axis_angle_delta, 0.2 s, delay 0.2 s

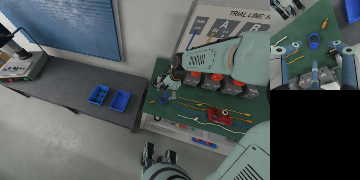R 410 132 126, 0 0 -100, 86 50 0, 79, tips 0 -47 146, 41 24 147, -41 24 147. Base. Camera 44 232 647, 51 17 -84, 31 -95 0

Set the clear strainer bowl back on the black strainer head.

position: 0.0 -0.1 -1.4; rotation: -0.06 0.20 -0.98 0.1; gripper: 7.3; thumb: 0.0 0.5 0.0; index: -0.4 -0.2 0.0; middle: 0.4 -0.2 0.0
base: 0.0 0.0 0.0
